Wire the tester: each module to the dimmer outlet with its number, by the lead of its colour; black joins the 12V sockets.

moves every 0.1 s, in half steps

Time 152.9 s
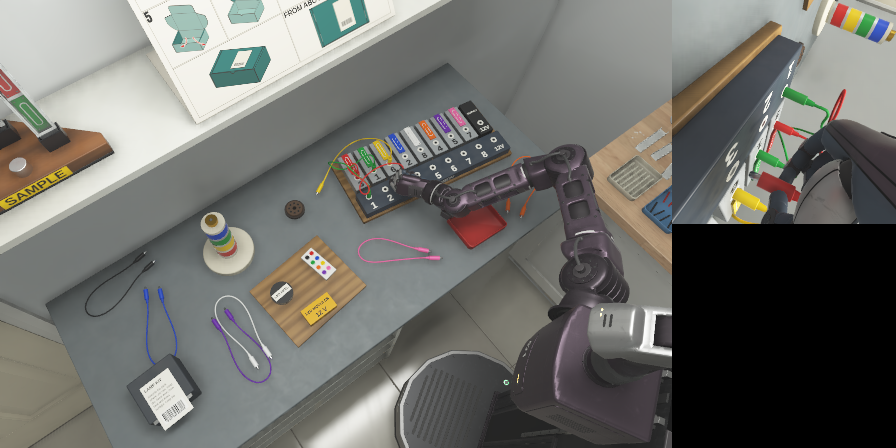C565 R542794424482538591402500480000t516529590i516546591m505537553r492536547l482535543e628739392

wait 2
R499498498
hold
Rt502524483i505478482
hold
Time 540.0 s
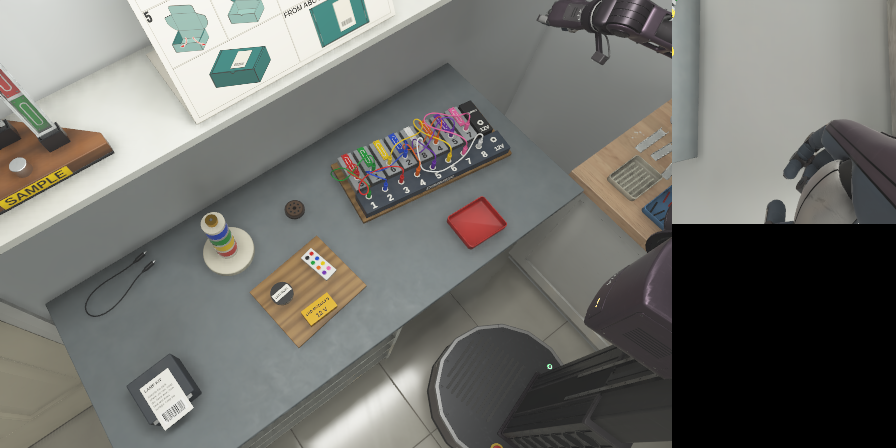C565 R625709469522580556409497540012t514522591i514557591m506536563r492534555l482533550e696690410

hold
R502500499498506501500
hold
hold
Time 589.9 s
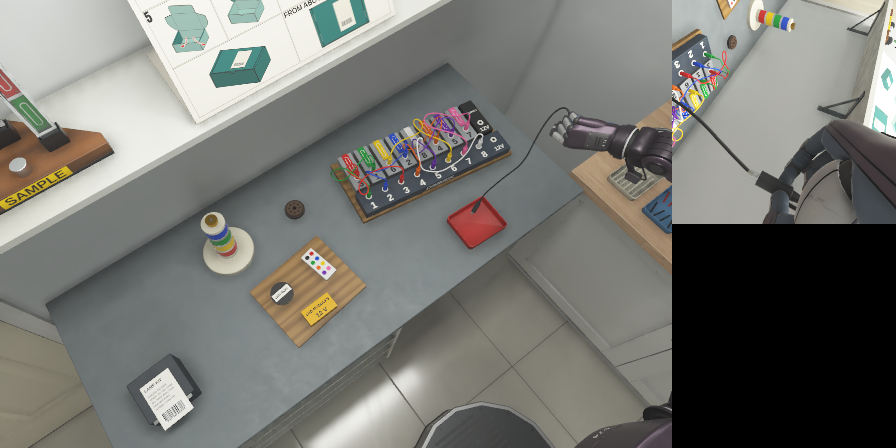C565 R618710405486543589401500484001t515529590i515547591m505539552r491536546l481535542e694699326

R528498560517490502500t503522485i505480484
R512500525510494501500t504524483i506478482
Rt503520487i504481486
R498498497t502516491i503485490m500501498r500501499l500501500
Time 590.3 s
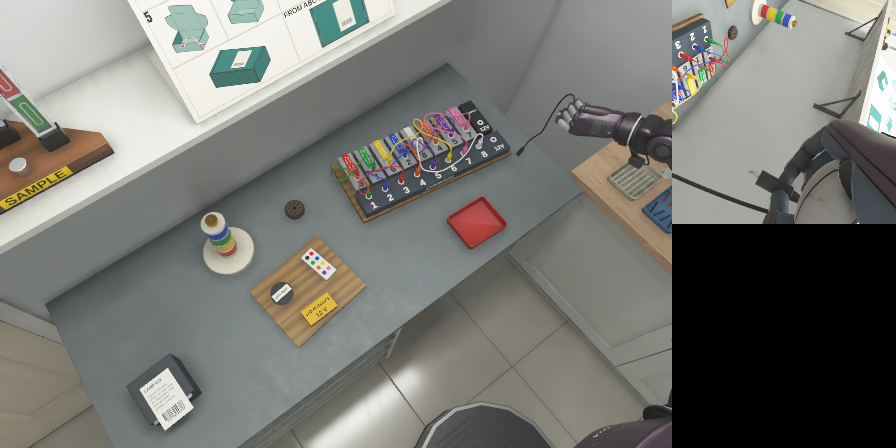C565 R620710411482538591402500480000t515529590i516547591m505538553r491536546l481535542e693702327

R498500497502500499500t501511494i502489493
Rm500500499
Rm500500501r500500501l501500500
hold
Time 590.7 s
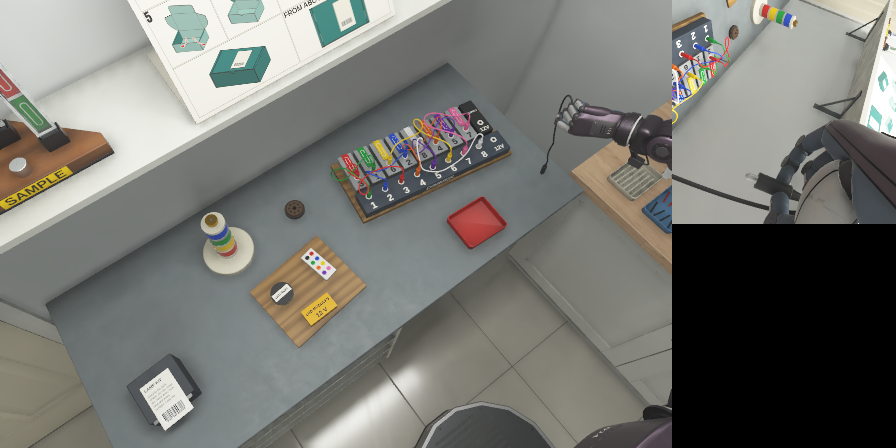C565 R620710411482537591402500480002t514529590i518547591m505538552r491537546l481536542e693702327

hold
hold
hold
hold
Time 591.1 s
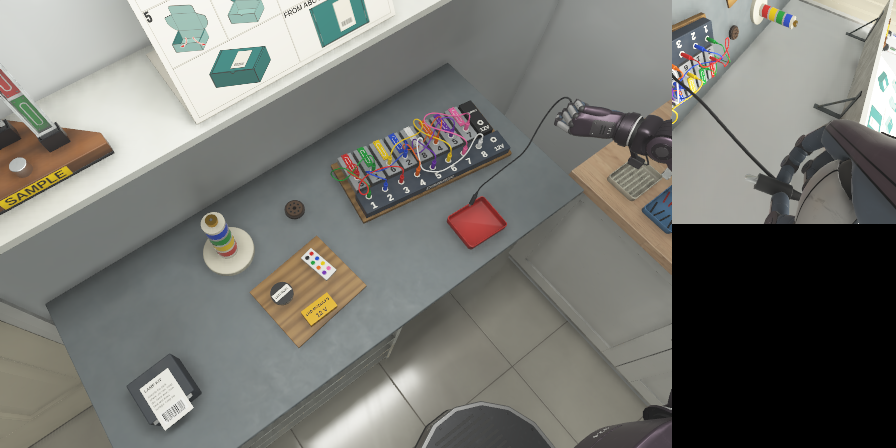C565 R620710411482537591402500480002t514529590i518547591m505538552r491537547l482536542e693702327

hold
hold
Rt503512494i500489494
hold
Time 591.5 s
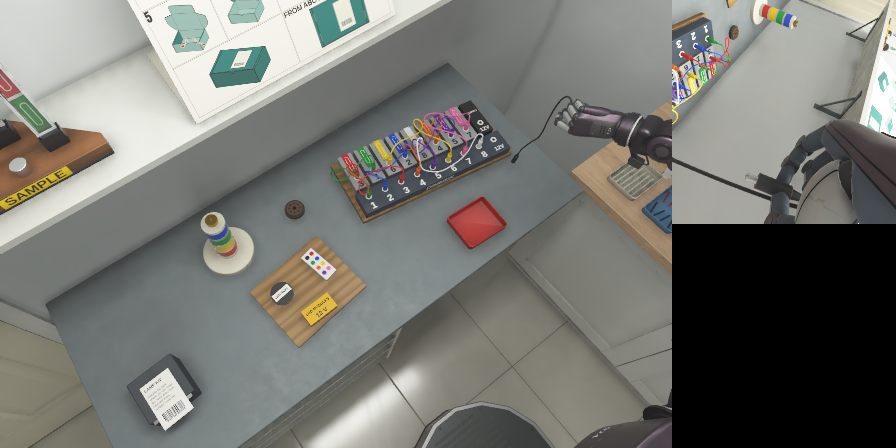C565 R620710411482537591402500480002t514529590i517547592m505538552r491537547l482536542e693702327

hold
hold
hold
hold
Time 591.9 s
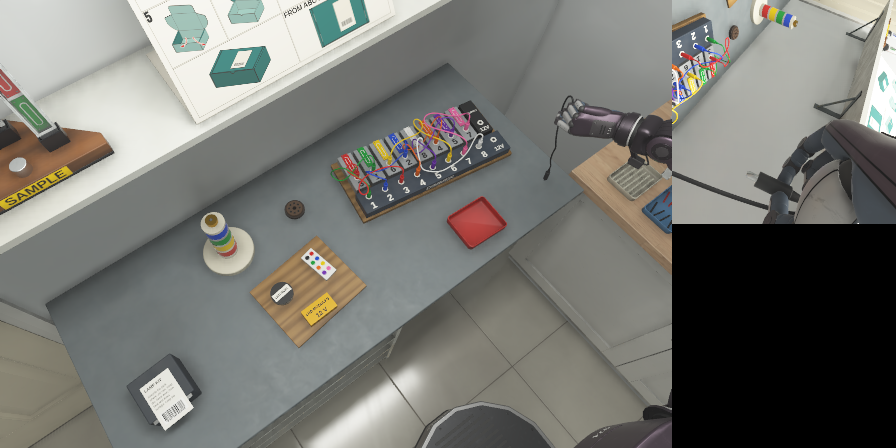C565 R620710411482537591402500480002t515529590i516547592m505538552r491537547l482536542e693702327

hold
hold
hold
hold
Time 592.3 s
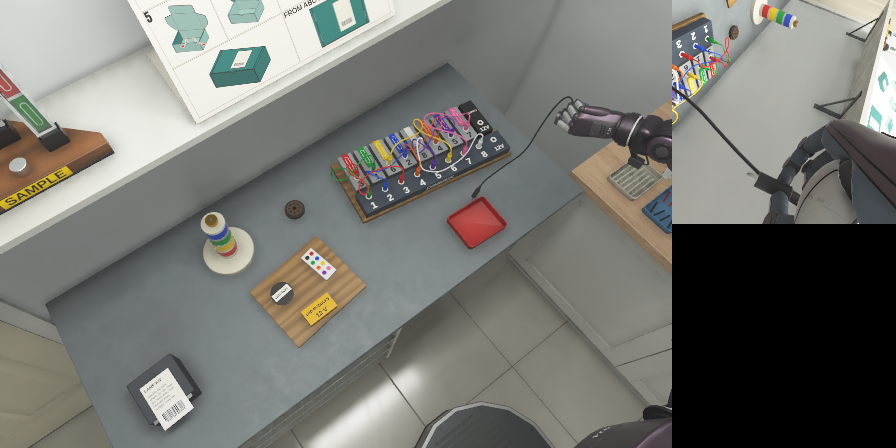C565 R620710411482537591402500480002t515529590i516547592m505538552r491537547l482536542e693702327

hold
hold
hold
R499516494
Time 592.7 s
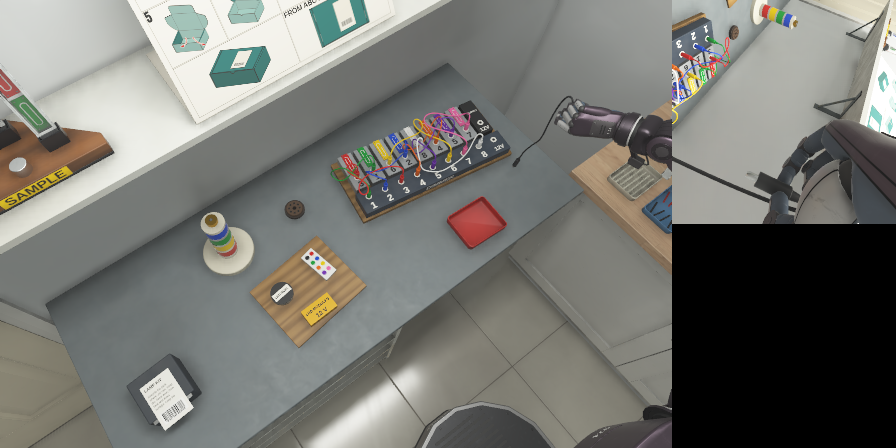C565 R620710411482537591402500480002t515529590i516547592m505538552r491537547l482536542e693702327

R500540496t503512493
R502578499e509522499
R502604511e503532505
R500612535e482542520
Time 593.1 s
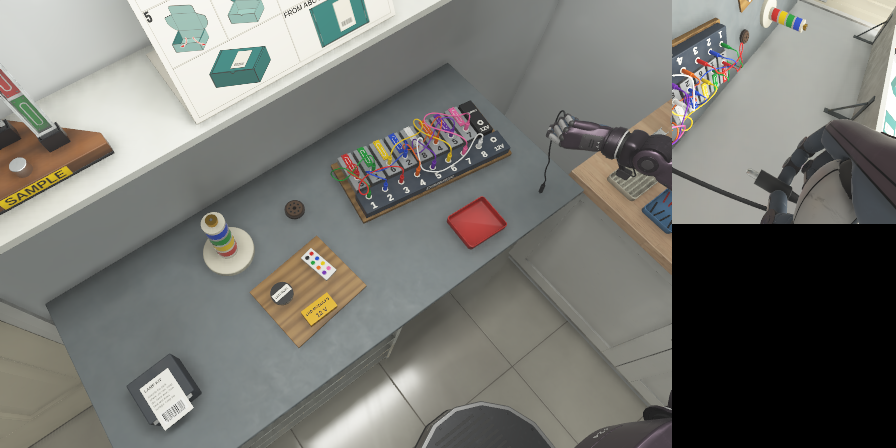C565 R620725412482537591402500480002t516529590i516547592m505538552r491537547l482536542e694705328

R496600560
R492572562
R492546549t502513493i502488493
R494518525t502516491i502486490r500499500
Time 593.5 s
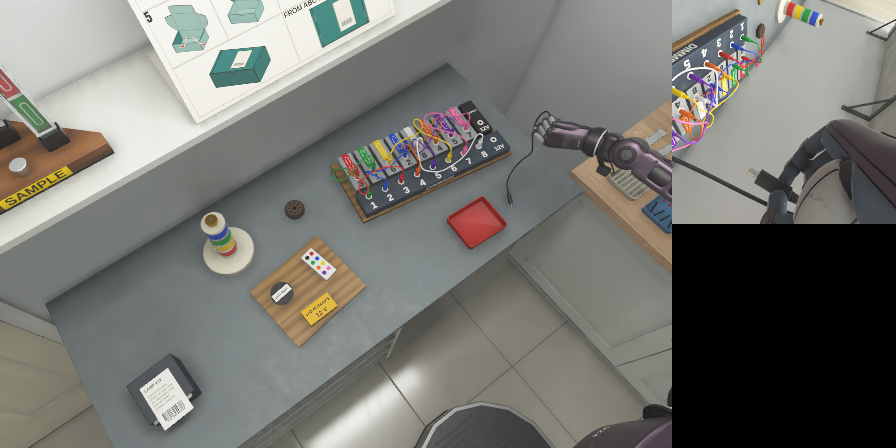C565 R620738424482538591402500480002t517529590i515547592m505538552r491537547l482536542e687714333

Rt502512494i502489494
Rt501512494
hold
hold
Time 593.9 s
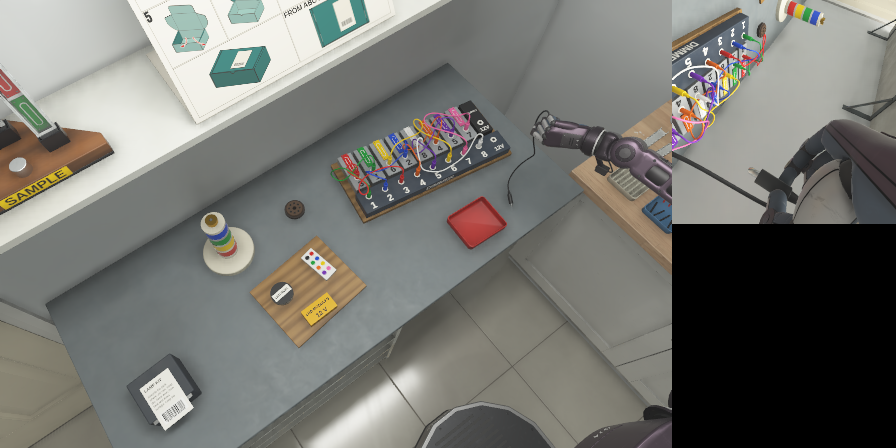C565 R620738424482537591402500480002t517529590i515547592m505538552r491536547l482536542e685715334

hold
hold
hold
hold
R517498493500510500500
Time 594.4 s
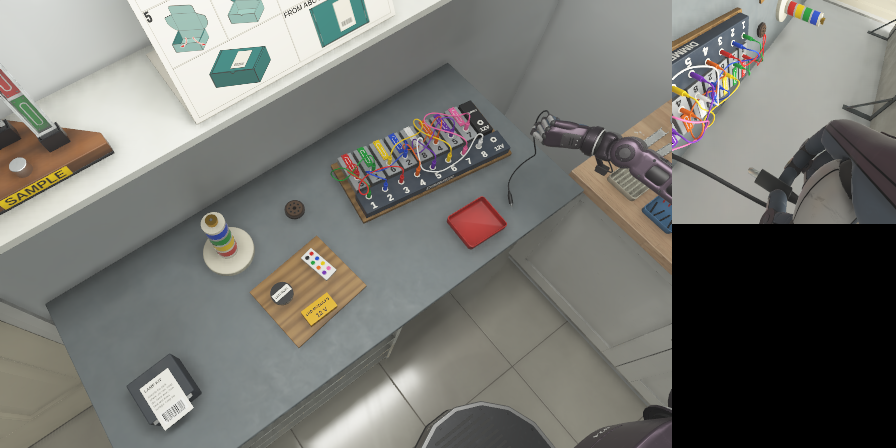C565 R620738424482537591402500481002t517529590i515547592m505538552r491536547l482536542e685715334

R534504491500518500500
R548520491500524500500
R548536491500524500500
R543548491500522500500t501513493i503488492
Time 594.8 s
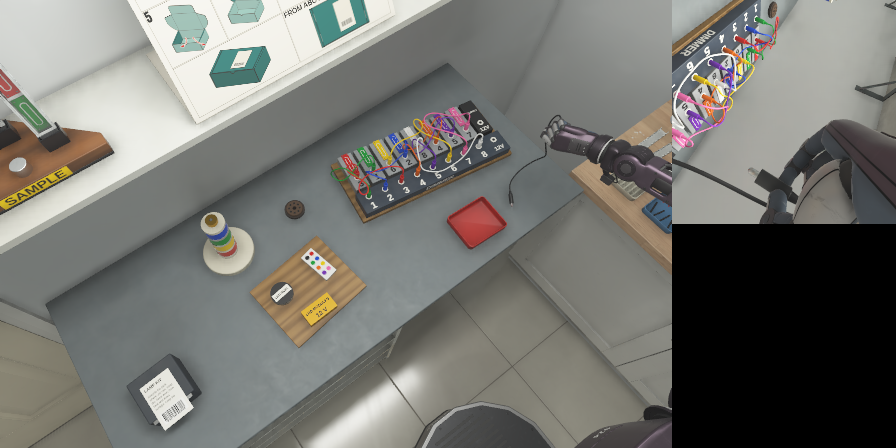C565 R629743423496537593400500495002t517529590i515547592m505538552r491536547l482536542e690711331

R541550490500520500500t501516491i504485489l500499501e499454494
R535558493500518500500t501519489i504482487e493474500
R529562495499516498500t502521487i505481486e491500505
R516548495499510498500t502523484i505479483e494512506
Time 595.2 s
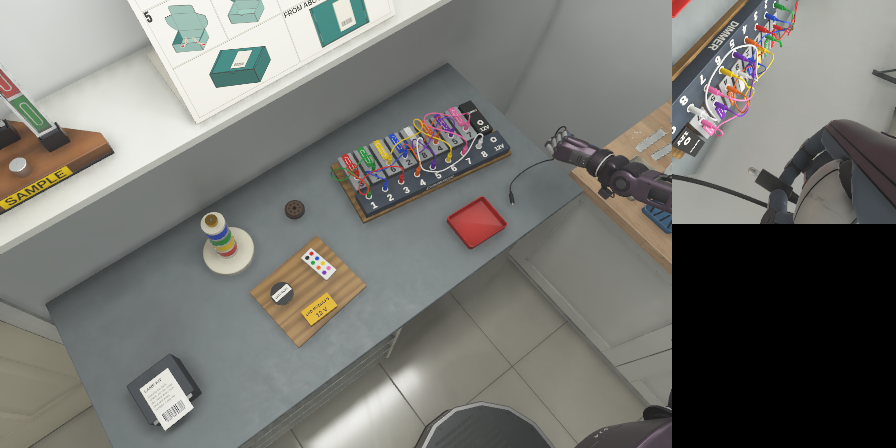C565 R635754422506537593400500506001t516529590i515547591m505538552r491536547l481535543e689706331

Rt502520488i505482487l500501499
Rt501515491i503485490m500500499r500501499
Rt500511494i502489493
hold
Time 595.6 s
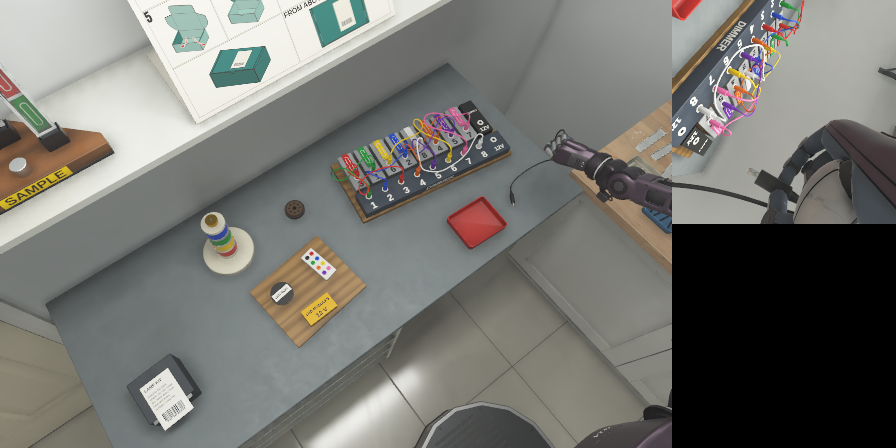C565 R636755422507538592400500507002t516529590i517547592m505538551r491537546l481536542e688706331

Rm500500501
hold
hold
hold
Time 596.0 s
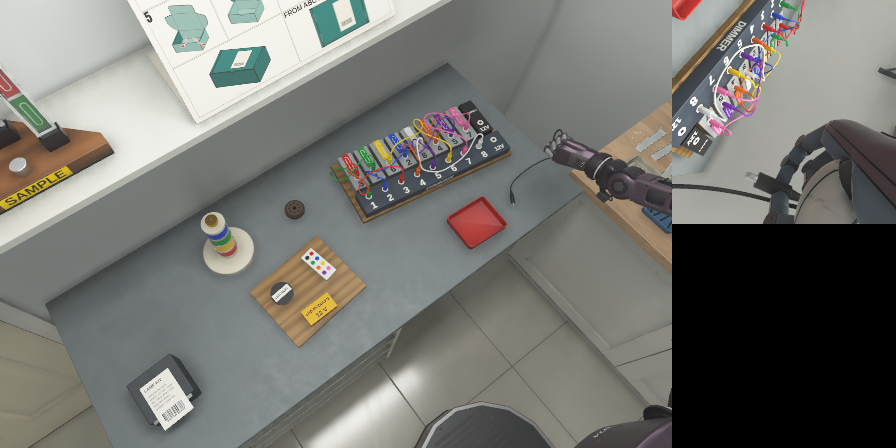C565 R636755422507538592400500507002t515529590i518547592m505538552r491537546l481536542e688706331

B501498501
B504492506
B510481514
B516470522
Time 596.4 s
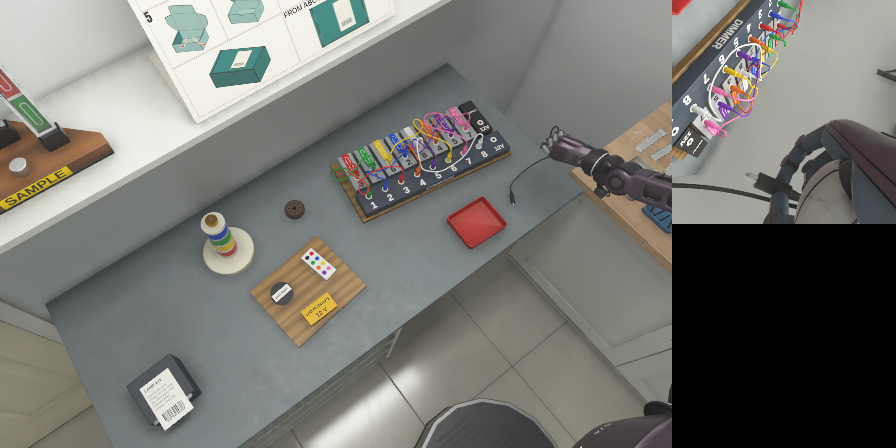C565 R633754426504537593400500505002t515529590i518547592m505538552r491537546l481536542e688707336

B520461528
B524454533
B527448537
Rt503512493r500500501l501499501 B529446539
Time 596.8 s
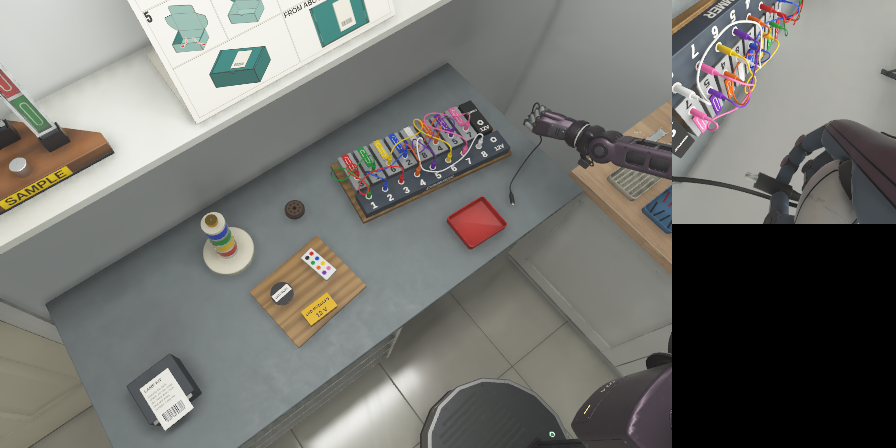C565 R624755446496538593400500495002t515529590i518547592m505538552r491537546l481536542e688707358

B530444541
B529446540
B527450537
B524457531
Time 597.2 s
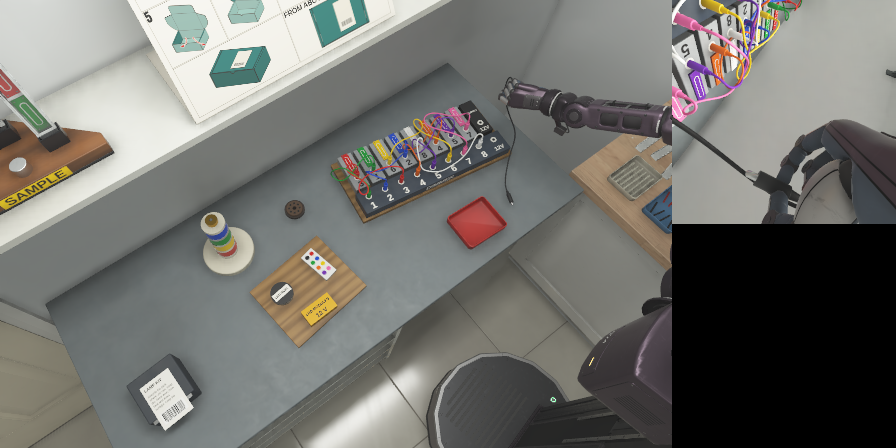C565 R611756467486538591401500484002t515529590i518547591m505538552r491537547l482535543e683706387

B519464526
B514473520
B508484512
hold
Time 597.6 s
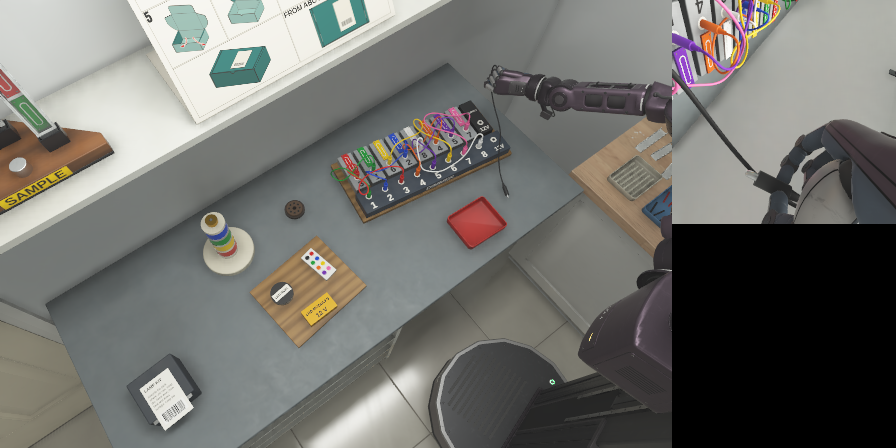C565 R604756476481538591402500480002t515529590i518547591m505538552r491537547l482535543e679706401

hold
hold
hold
hold
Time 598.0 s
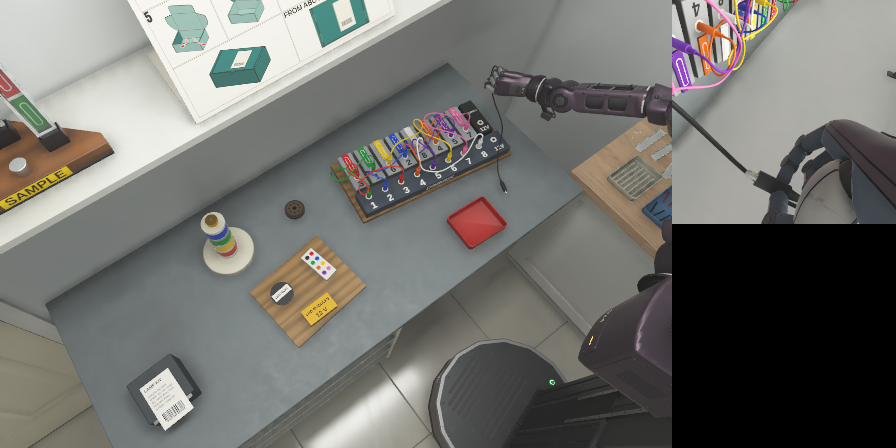C565 R604755474481538591402500480002t516529590i518547591m505538552r491537547l482535543e679706401

hold
hold
hold
R500510493
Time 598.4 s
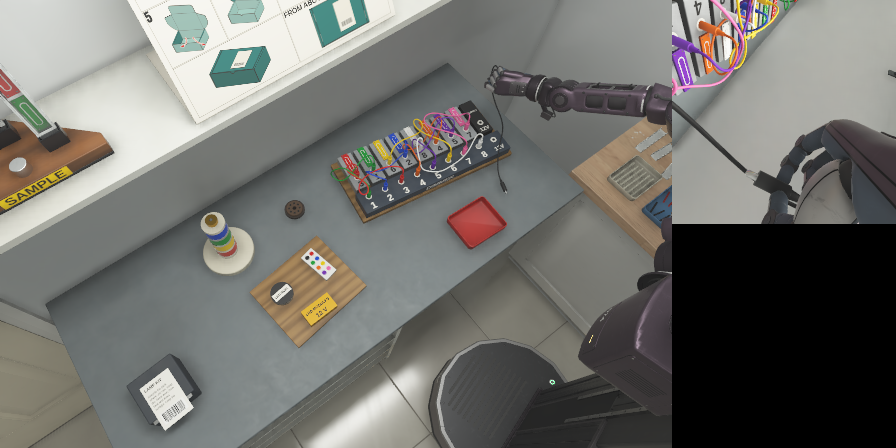C565 R604755475481538591402500480002t516529590i518547591m505538552r491537547l482535543e680706402

R501530495e504528502
R502568496e503562505
R503602498500502500500t503512494
R502624499
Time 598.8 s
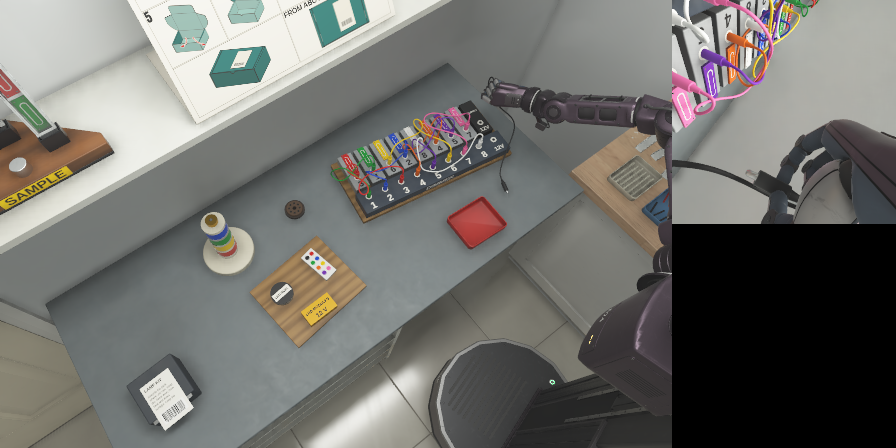C565 R605769475482538591402500480002t516529590i518547592m505538552r491537547l482535543e679715402

R497624499e467590503
R495610499e464578498
R498594497t502514493i500488493
R499562494t502513493
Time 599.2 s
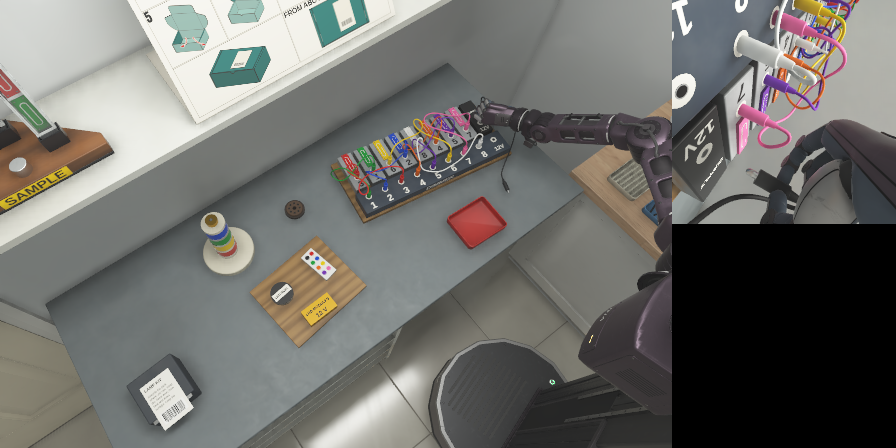C565 R604789475482538591402500480002t516529590i517547592m505538552r491537547l482535543e672729403

R499538494t502512494i500489494
R500514496
hold
hold
hold
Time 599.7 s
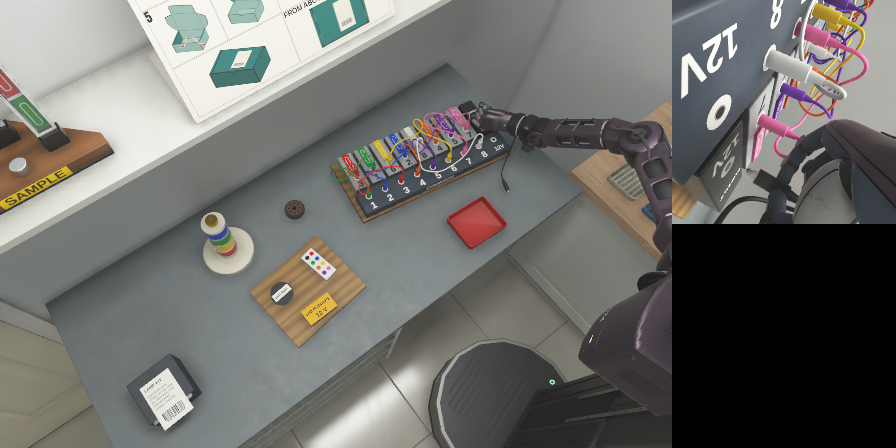C565 R604793475482538591402500480002t517529590i517547592m505538552r491537547l482535543e670733402

R503504501
R505510501
R505516501
R503514498
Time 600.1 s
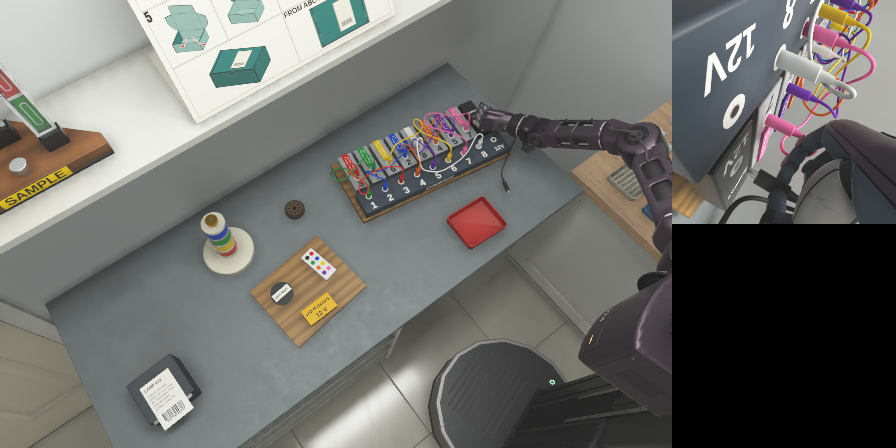C565 R604794476482538591402500480002t517529590i517547592m505538552r491537547l482535543e669734402

R501510497
R498506497
R498504497
R500504496
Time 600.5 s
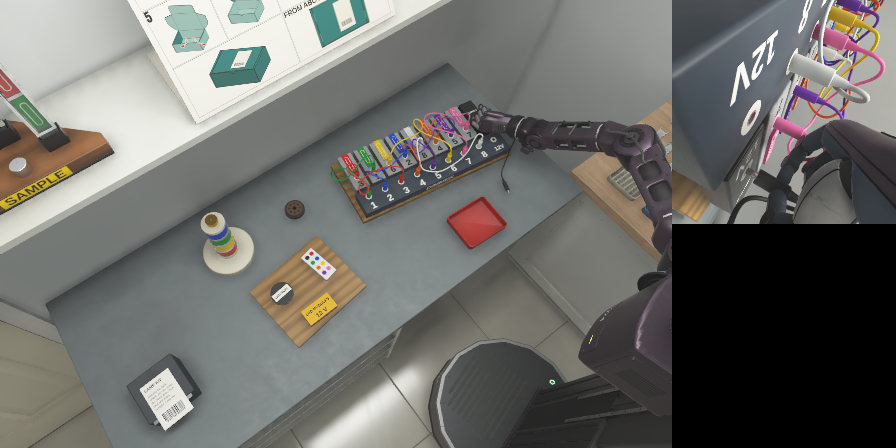C565 R604797476482538591402500480002t517529590i517547592m505538552r491537547l482535543e668735402

hold
R501502497t503513493i501487492
Rt503516491i502485490
Rt503518489i503483488
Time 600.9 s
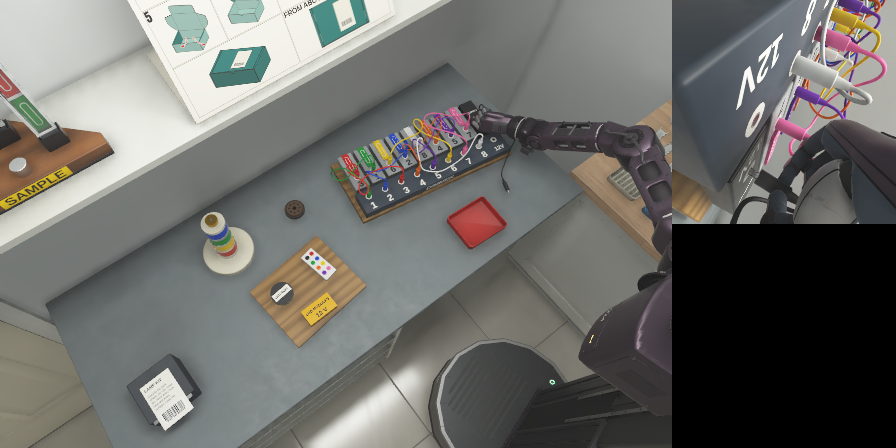C565 R605797476482538591402500480002t516529590i515547592m505538552r491537547l482535543e668736402

Rt503521487i504483487
Rt504523485i505481485
R500500496t504524483i506479483
R501502495
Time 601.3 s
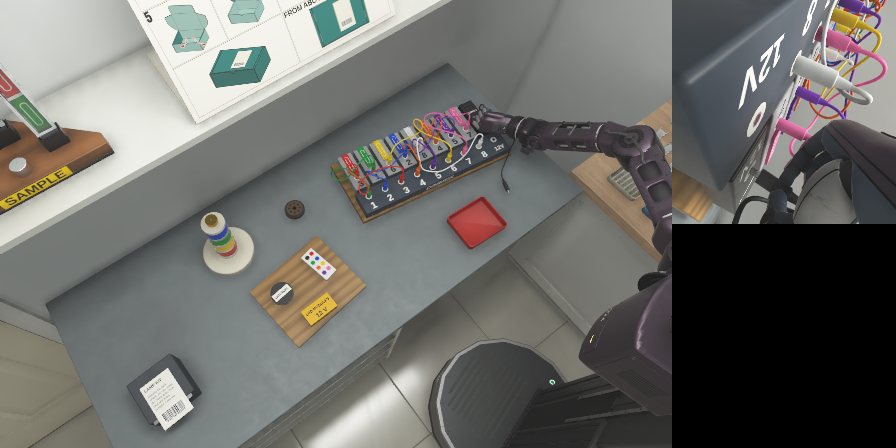C565 R605797476482538591402500480001t517529590i516547591m505538552r491537547l482535543e668735402

R500504493
R501506490
R502510492
R503514494
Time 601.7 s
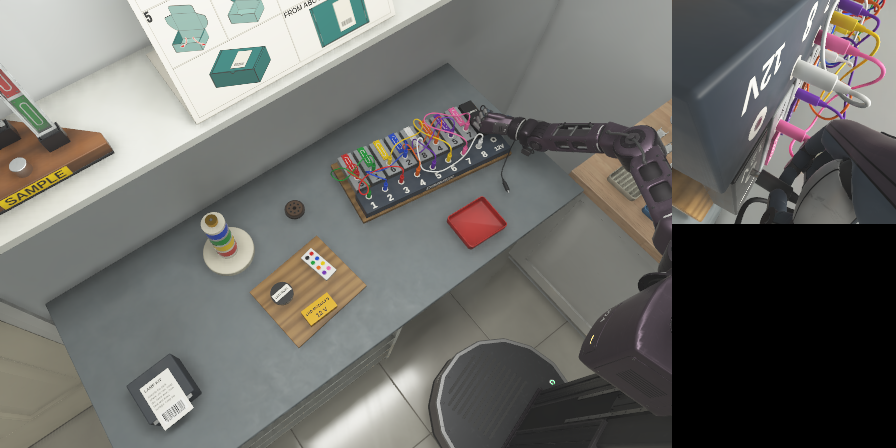C565 R605797475482537591402500481001t517529590i515547592m505538552r491537547l482535543e668736402

R502516496
R502520496
R503522498
R505526497
